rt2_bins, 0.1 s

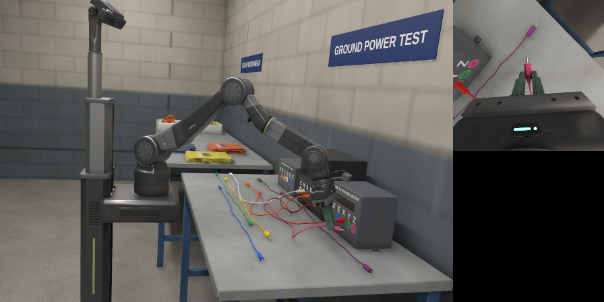R 639 -462 950, 26 -23 -94, -66 -75 0, 14. Base. Camera 84 -1546 1370, 18 97 -17, 98 -17 7

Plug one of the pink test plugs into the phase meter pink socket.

0 132 135 128 129 127 143 255 128 128 128
